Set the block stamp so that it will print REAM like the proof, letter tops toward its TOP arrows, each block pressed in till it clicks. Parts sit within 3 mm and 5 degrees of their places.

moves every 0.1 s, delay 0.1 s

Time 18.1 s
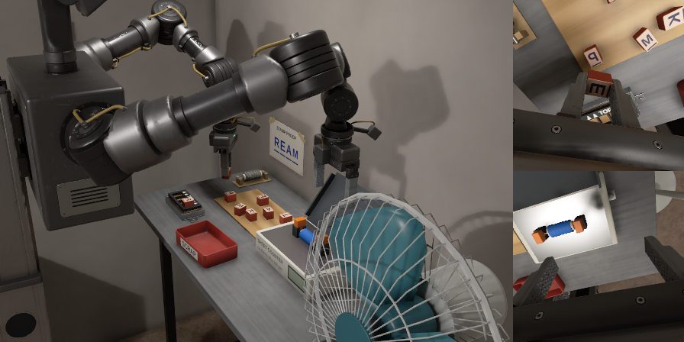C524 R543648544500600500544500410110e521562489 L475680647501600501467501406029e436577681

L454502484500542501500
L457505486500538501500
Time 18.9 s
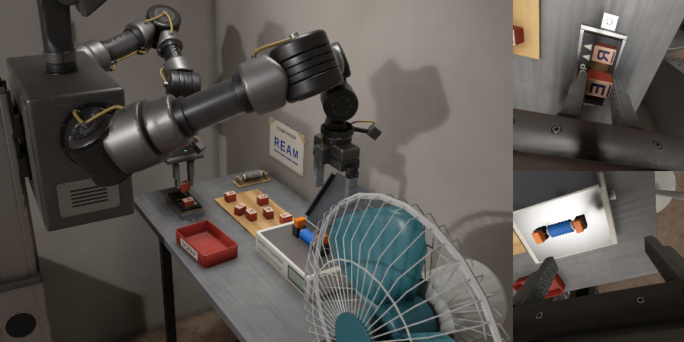C524 R543648544500600500544500410110e521562489 L449686638500600500412501452029e433582685

L500505500e498513504
L500502500
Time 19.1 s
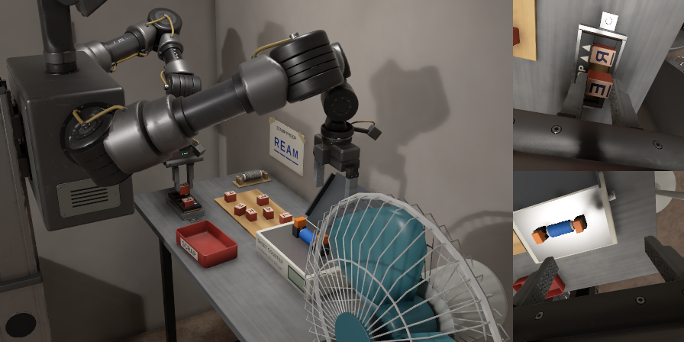C524 R543648544500600500544500410110e521562489 L449689637500600500412500452029e433586686

hold
hold
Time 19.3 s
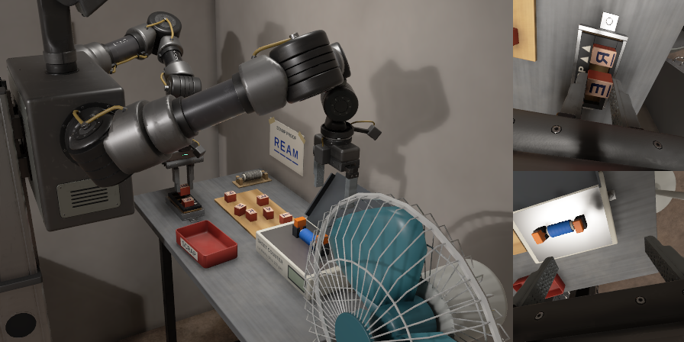C524 R543648545500600500544500410110e521562489 L449689638500600500412500452029e433587686

L500504499
L500509499
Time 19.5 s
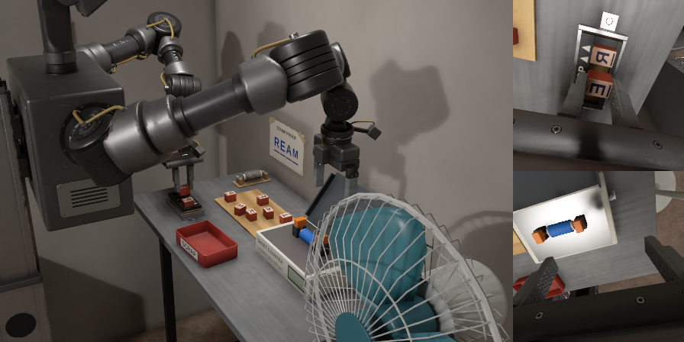C524 R543648544500600500544500410110e521562489 L449689638500600500412500452029e433587686

L500512499500499501500
L500512500
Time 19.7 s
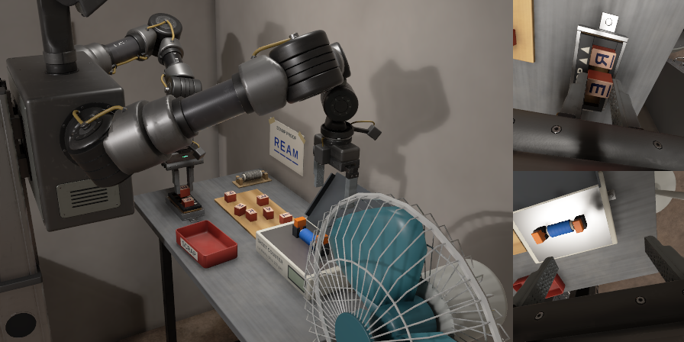C524 R543648544500600500544500410110e521562489 L449691637500600500412500452029e433588686

L500511500500500500500
L500508500
